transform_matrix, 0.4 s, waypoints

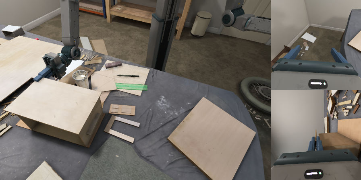R 257 -828 137, 70 -71 0, 0 0 -100, 5. L 699 245 190, 83 -25 -50, -37 -91 -17, 110. Camera 795 -661 586, -59 30 -75, 40 91 6
right matrix: -0.712 -0.002 0.703 0.257 -0.703 -0.002 -0.712 -0.828 0.003 -1.000 0.000 0.137; gripper: 0.005
left matrix: 0.414 -0.374 0.830 0.699 -0.326 -0.912 -0.249 0.245 0.850 -0.167 -0.499 0.190; gripper: 0.110

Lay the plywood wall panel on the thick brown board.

right matrix: -0.692 -0.001 0.722 0.284 -0.722 -0.002 -0.692 -0.783 0.002 -1.000 0.001 0.205; gripper: 0.000
left matrix: 0.413 -0.374 0.831 0.698 -0.324 -0.913 -0.249 0.246 0.851 -0.167 -0.498 0.190
